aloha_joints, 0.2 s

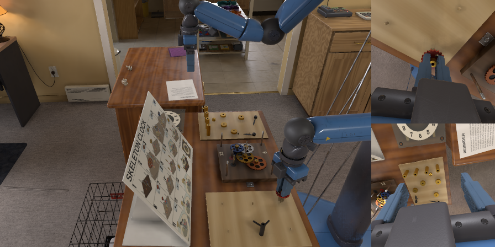R joints 4 34 81 0 -115 -4, 614 -254 275, 0 0 -100, 0 -100 0, 94. L joints 5 -14 105 0 -91 17, 349 239 68, 0 0 -100, 38 -92 0, 11. Torso joints 818. Base. Camera 644 834 752, 0 -81 -58, -100 2 -2
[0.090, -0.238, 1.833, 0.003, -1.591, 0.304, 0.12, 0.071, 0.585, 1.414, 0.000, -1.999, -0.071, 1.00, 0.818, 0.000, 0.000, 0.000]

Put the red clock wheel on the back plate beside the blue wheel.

[0.019, -0.212, 1.862, 0.003, -1.648, 0.376, 0.00, 0.072, 0.586, 1.411, 0.000, -1.998, -0.071, 1.00, 0.818, 0.000, 0.000, 0.000]
